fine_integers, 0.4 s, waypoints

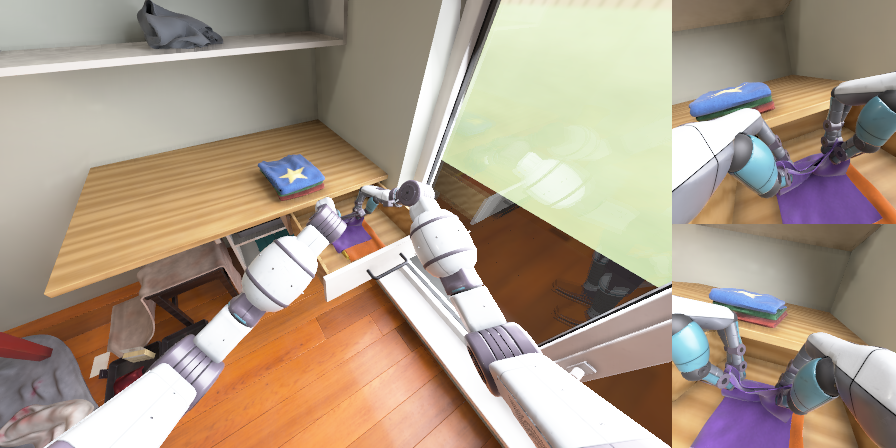R 867 -85 751, 1 43 -90, 88 42 22, 0, tips 21 48 154, 29 64 155, 6 60 154. L 824 3 752, 34 -24 -91, -88 -43 -21, 0, tips 20 -44 153, 29 -61 154, 6 -59 154. Base. Head 0 46. Camera 228 0 1353, 69 0 -72, 0 -100 0
86727,-8493,75102,-14706,-24638,-5730,0,2131,4755,15405,2926,6422,15536,572,6038,15384,82385,288,75150,25551,-16637,6626,0,2012,-4387,15256,2940,-6091,15417,629,-5902,15396,0,0,0,-5,8042

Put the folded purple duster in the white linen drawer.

85340,-8985,73268,-14784,-24415,-4895,0,2550,8098,13953,2855,4091,14525,663,5212,14945,80960,-310,73315,25331,-16291,6029,0,2300,-5592,14879,2900,-5069,15008,656,-5578,15249,-2,2,0,8,8040
